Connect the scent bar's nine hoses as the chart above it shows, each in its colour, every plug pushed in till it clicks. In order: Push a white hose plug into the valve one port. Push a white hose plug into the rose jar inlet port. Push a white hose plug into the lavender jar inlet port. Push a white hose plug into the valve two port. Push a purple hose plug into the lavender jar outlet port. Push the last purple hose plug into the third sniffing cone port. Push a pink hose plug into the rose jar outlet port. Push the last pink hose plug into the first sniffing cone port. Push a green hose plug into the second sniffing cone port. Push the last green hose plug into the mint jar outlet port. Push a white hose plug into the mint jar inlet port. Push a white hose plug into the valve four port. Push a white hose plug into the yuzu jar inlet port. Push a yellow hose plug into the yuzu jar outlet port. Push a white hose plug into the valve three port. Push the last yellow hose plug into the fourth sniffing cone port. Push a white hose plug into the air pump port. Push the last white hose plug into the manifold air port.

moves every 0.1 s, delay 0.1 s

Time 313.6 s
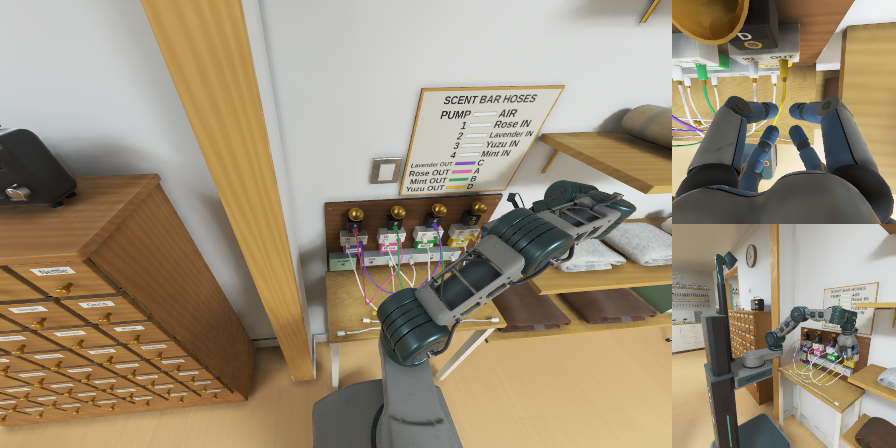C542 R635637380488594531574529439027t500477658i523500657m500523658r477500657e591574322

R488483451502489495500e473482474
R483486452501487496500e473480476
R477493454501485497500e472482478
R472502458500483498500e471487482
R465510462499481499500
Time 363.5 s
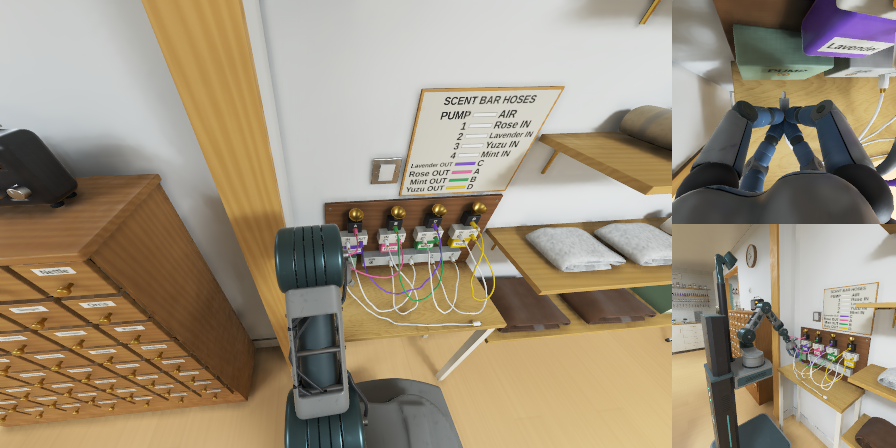C541 R513678378526588539577505437005t500486656i516500657m500510658r491500658e496565306

R499497510493501500500
R500498509
R499499507499500500500
R500499505
R500499504501500500500
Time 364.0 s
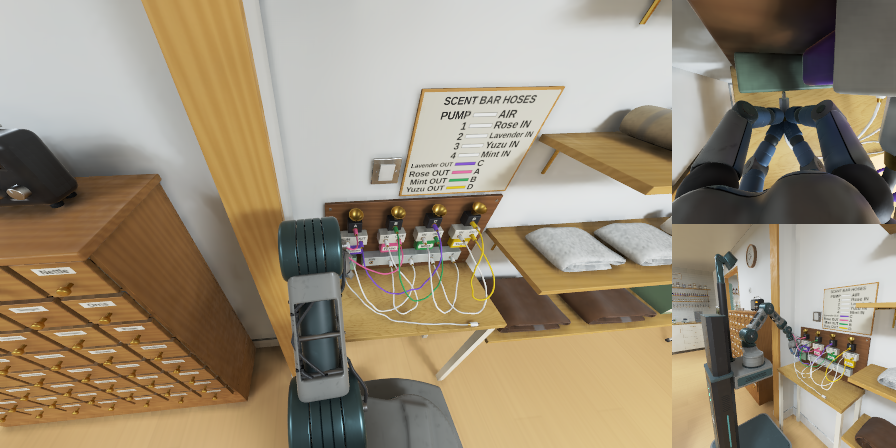C541 R513676382527591530576499435004t500486656i516500657m500510658r491500658e496567312

R500500504502500500500t500523485i465500474m500463470r537500469
Rt500526483i462500470m500460465r541500465
R500499503502500500500t500528480i459500466m500457461r544500460
hold
hold
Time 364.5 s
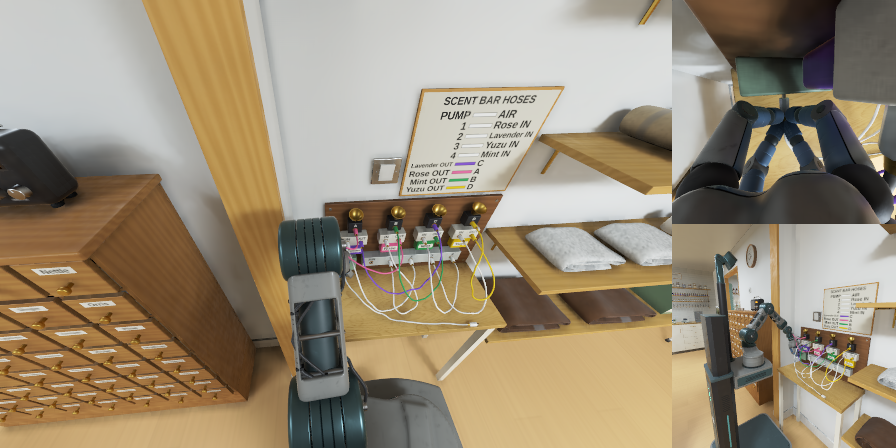C541 R512676383527591531576499435004t500486656i516500657m500510658r491500658e496567312

R500499505
R500498507
R500498510
R500499512
R500498513
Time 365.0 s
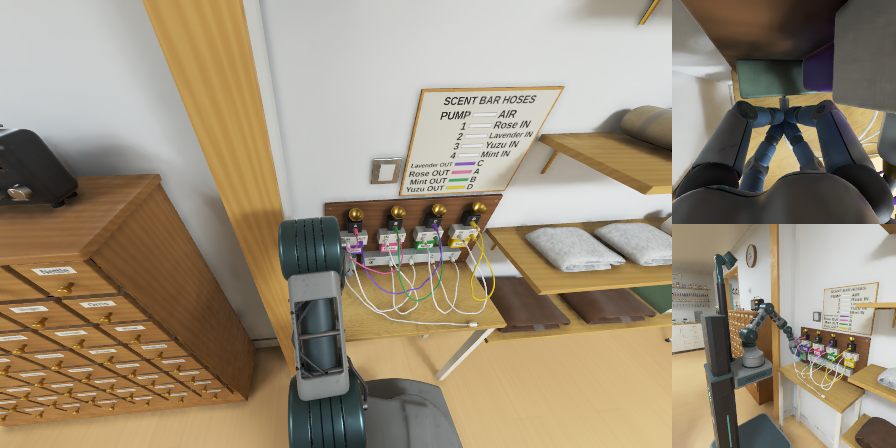C541 R512676384527591531576499435004t500486656i516500657m500509658r491500658e496567313

R499498515
hold
R500500511
hold
hold
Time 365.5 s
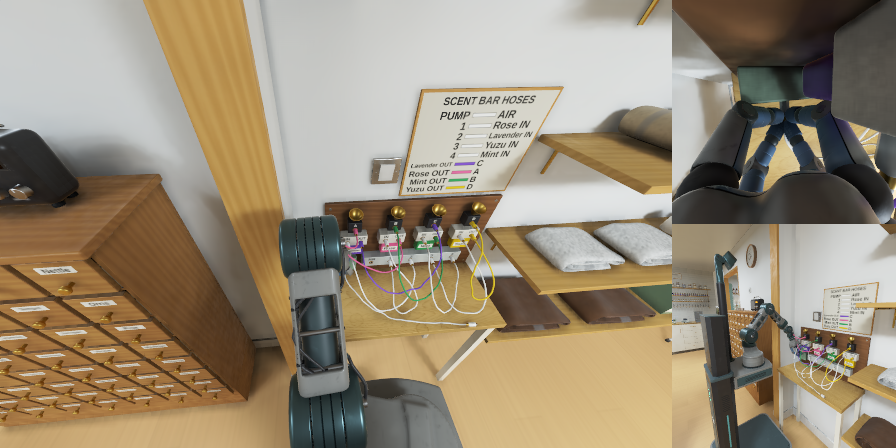C541 R512676386528591530576498435004t500487656i516500657m500510658r491500658e496568315

R500500507
R500500504
R501500501
R501500498
hold
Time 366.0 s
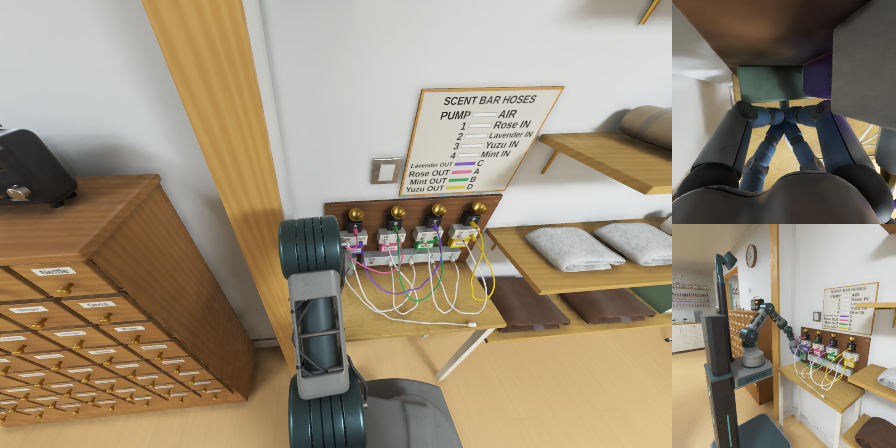C541 R512676385527591532576500436004t500486656i516500657m500509658r491500658e496567313

hold
Rt500528481r543500461
Rt500520487i468500477m500468474r532500473
Rt500504496i489500492m500492491r508500491
Rt500492501i505500500m500511499r489500499
Rt500490502i508500501m500514500r486500500
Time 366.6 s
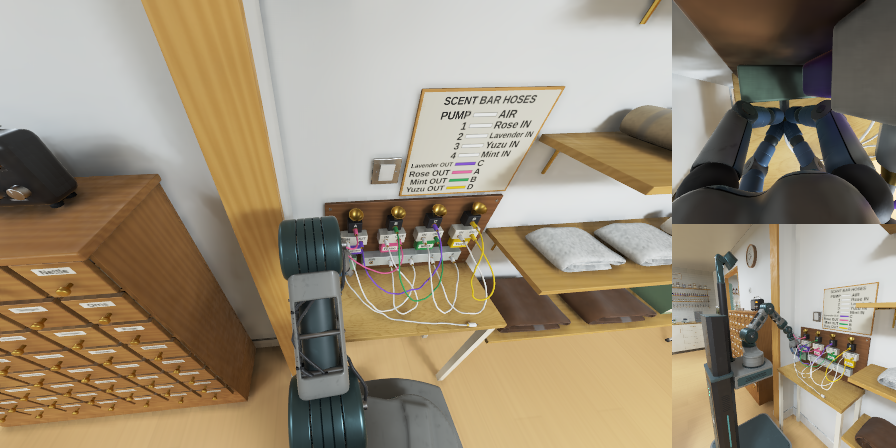C542 R512676385527591532577500436005t500486656i516500657m500510657r490500657e496567312

Rt500490503i510500503m500514502r485500502
Rt500496501i505500501m500507501r493500501
Rm500501501
R500499499t500501500r501500500
R499498498
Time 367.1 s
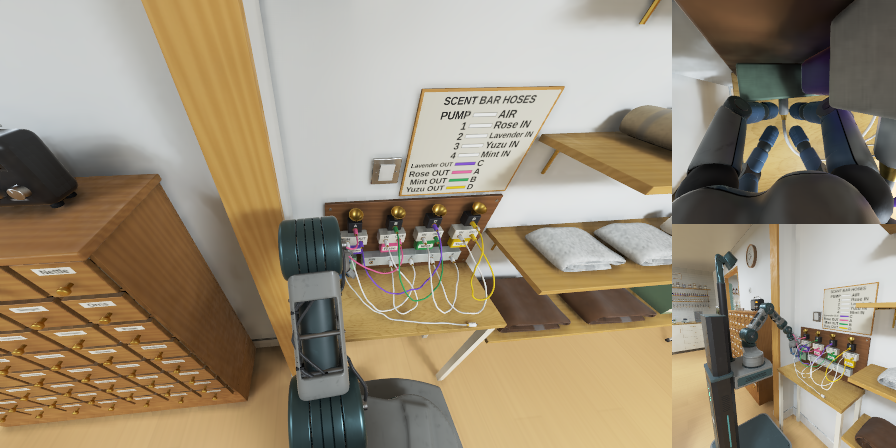C541 R512676384527591532576500435028t500476658i523500657m500524657r476500657e496567312

R499497496
R499494492
R499491486500500501500
R499489477500500502500
R499487470500500504500
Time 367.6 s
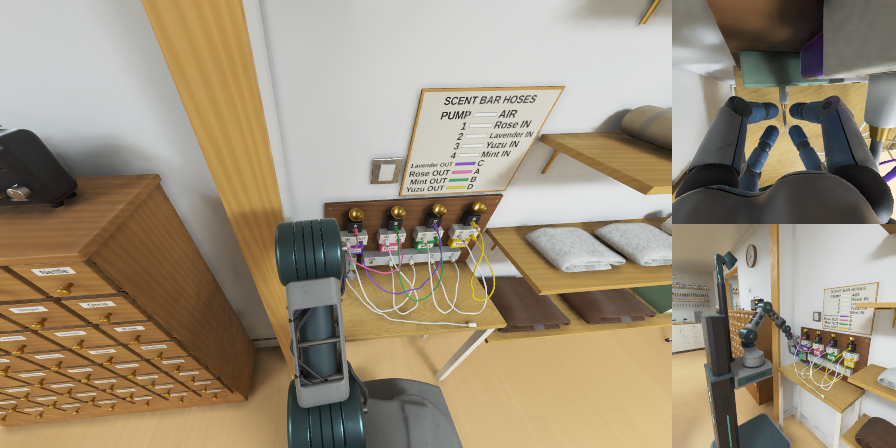C542 R512673379526591532576501436026t500477658i523500657m500523658r477500657e496565308

R497486462499501506500i500500501
R495487455499501509500
R493488450499501512500
R491488447498502513500
R492485447497504512500
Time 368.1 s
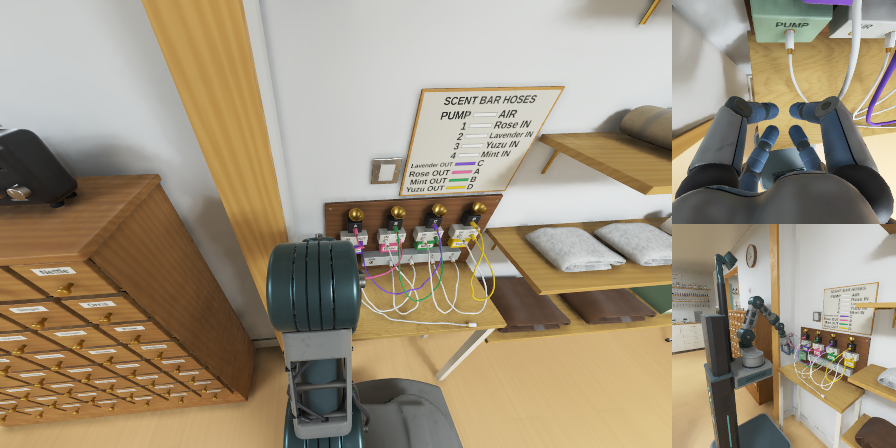C541 R509666357512594532575512435026t500477658i523500658m500523658r477500657e500555288

R495480449497506510500
R502475454497508507500e504496441
R510472461497511504500
R521472471496514502500
R530476484496516501500
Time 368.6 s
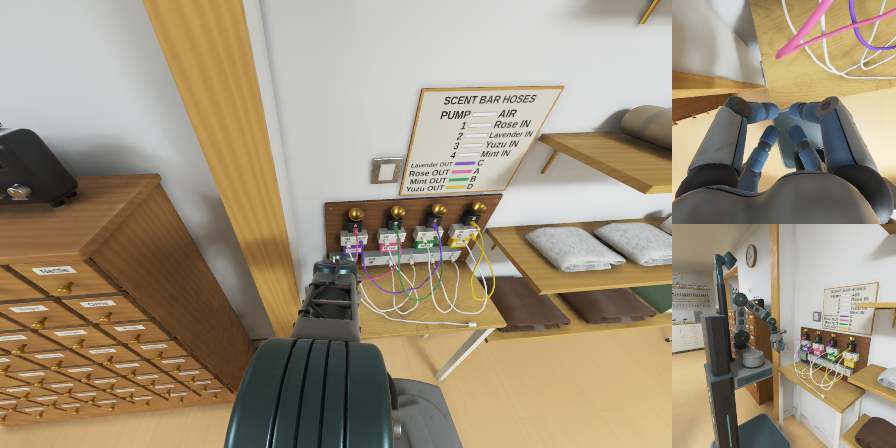C541 R510654333504596528562519424026t500477658i523500658m500523658r477500657e503551258

R539480494496518501500
R545483499496520501500
R548488501497520500500
R549495501498519500500
R549504499500517500500
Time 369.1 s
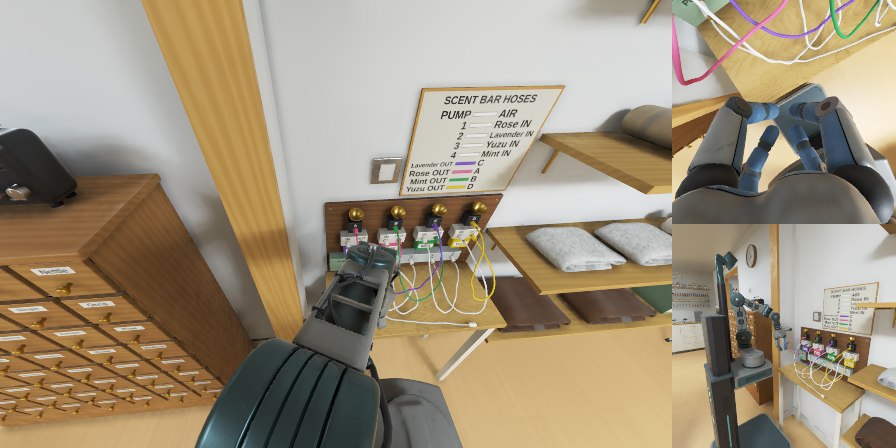C542 R532645330510597520533516407026t500477658i523500658m500523658r477500657e500551255

R549513498501516499500
R549520496501516498500
R549523495502516497500e519500530
R549525496502516497500e524501530
R549525496502516497500
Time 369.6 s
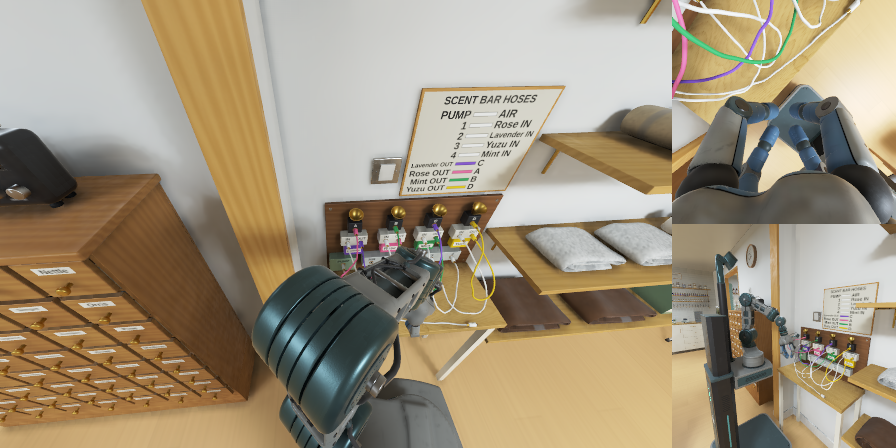C541 R558654328517597518504517402026t500477658i523500658m500523658r477500657e504551271

R550525497502515497500
R550525496502515497500e533505537
R551525496502516497500e537507536
R552526498502516496500e542508535
R551526499502515496500e546510533
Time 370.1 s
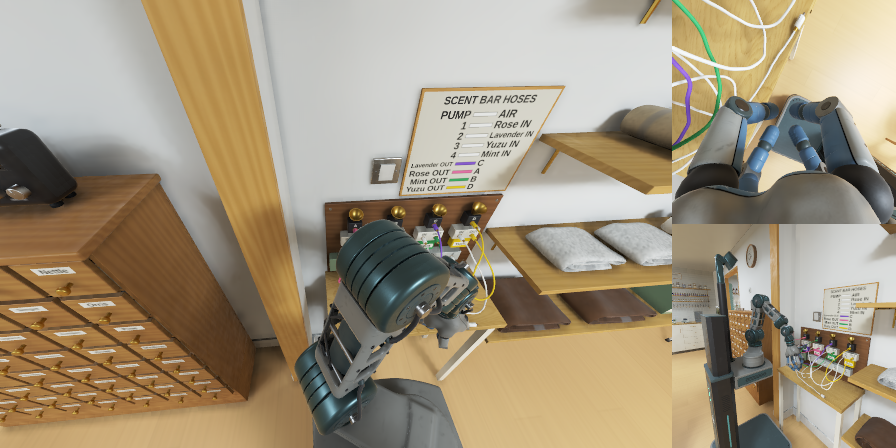C542 R585667326525596515477521405026t500477658i523500658m500523658r477500657e521553290

R549525501501515497500e547512531
R545525506500514497500
R539524513499512497500
R532524522499511498500
R527525529498509499500
